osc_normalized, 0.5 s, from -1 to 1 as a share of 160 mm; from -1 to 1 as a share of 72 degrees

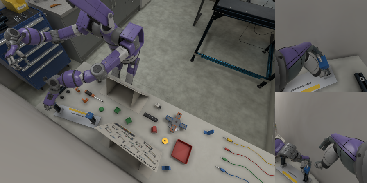R 576 -301 399, 17 62 -76, 82 34 46, 53, tips 15 13 124, 24 81 125, 6 81 125, -10 40 66. L 655 -148 152, 5 -30 -95, -97 -24 3, 51, tips 15 -13 124, 23 -79 125, 7 -80 125, -10 -40 66. Base. Camera 725 619 1063, -45 -25 -85, -50 87 1

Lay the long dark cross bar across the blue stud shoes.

[-0.127, 0.004, -0.211, -0.098, 0.012, 0.146, -0.07, 0.000, 0.007, 0.000, 0.000, -0.007, 0.000, 0.000, 0.000, 0.000, 0.000, 0.000, 0.000, -0.006, 0.041, 0.155, 0.000, 0.000, 0.000, -0.14, -0.001, 0.003, 0.000, 0.001, -0.015, 0.000, 0.000, -0.007, 0.000, 0.000, 0.000, 0.000, 0.000, 0.000, 0.000]
